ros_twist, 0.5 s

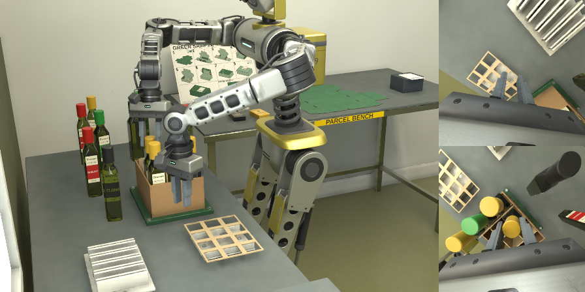R 455 99 976, 10 19 -98, 88 -48 0, 33. L 437 391 922, 0 0 -100, 52 -85 0, 22. Base. Camera 714 1587 1522, -28 -89 -35, -95 31 -3

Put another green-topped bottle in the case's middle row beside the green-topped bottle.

right_twist: {linear: {x: 0.000, y: 0.001, z: -0.003}, angular: {x: 0.00, y: 0.00, z: 0.00}}
right_gripper: {position: 0.056}
left_twist: {linear: {x: 0.000, y: 0.000, z: 0.000}, angular: {x: 0.00, y: 0.00, z: 0.00}}
left_gripper: {position: 0.022}
cmd_vel: {linear: {x: 0.000, y: 0.000}, angular: {z: 0.000}}
